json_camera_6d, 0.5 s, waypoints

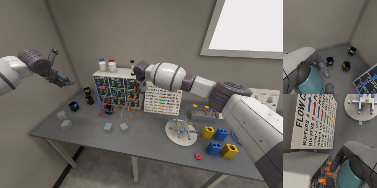R -44 -49 862, -57 12 82, 56 78 27, 7, tips 25 39 133, 26 78 136, 8 54 92. L -470 -60 690, 42 42 80, 90 -7 -43, 6, tips 24 -39 133, 26 -77 135, 9 -54 93. Base. Camera 1536, 0 -82 -58
{"right": {"position": [-0.044, -0.049, 0.862], "rotation": [0.606, -0.609, 0.513, 0.560, 0.784, 0.269], "gripper": 0.007, "thumb": [0.025, 0.039, 0.133], "index": [0.026, 0.078, 0.136], "middle": [0.008, 0.054, 0.092]}, "left": {"position": [-0.470, -0.060, 0.690], "rotation": [0.125, -0.903, 0.411, 0.899, -0.072, -0.432], "gripper": 0.006, "thumb": [0.024, -0.039, 0.133], "index": [0.026, -0.077, 0.135], "middle": [0.009, -0.054, 0.093]}, "base": [0.000, 0.000, 0.000]}

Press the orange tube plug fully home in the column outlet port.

{"right": {"position": [-0.061, -0.039, 0.876], "rotation": [0.606, -0.609, 0.512, 0.560, 0.783, 0.269], "gripper": 0.007, "thumb": [0.024, 0.039, 0.133], "index": [0.026, 0.078, 0.136], "middle": [0.008, 0.054, 0.093]}, "left": {"position": [-0.471, -0.059, 0.690], "rotation": [0.125, -0.903, 0.411, 0.899, -0.072, -0.432], "gripper": 0.006, "thumb": [0.024, -0.039, 0.133], "index": [0.026, -0.077, 0.135], "middle": [0.009, -0.054, 0.093]}, "base": [0.000, 0.000, 0.000]}
